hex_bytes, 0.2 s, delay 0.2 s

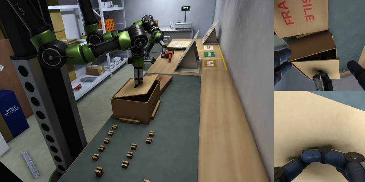R -15 344 758, -3 99 -15, 3 -15 -99, 0, tips 0 -12 145, 12 -14 124, -12 16 148. L 86 269 963, -15 84 -53, 78 -23 -58, 87, tips 0 53 145, 12 -52 147, -12 -52 147. Base. Camera 496, -3 45 89, 100 7 0

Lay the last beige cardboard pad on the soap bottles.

7F27F28238017BD7F5FFF8008008008008008008008008008008008008008008004D9800800800800800800800800800800800800
